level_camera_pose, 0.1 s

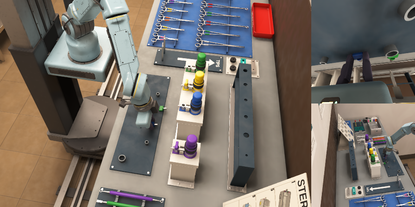R -15 902 655, 28 96 -5, 15 1 99, 23. Base. Camera 917, 0 77 63, 100 0 0
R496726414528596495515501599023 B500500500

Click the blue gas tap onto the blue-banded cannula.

R496725414529596494519500598000
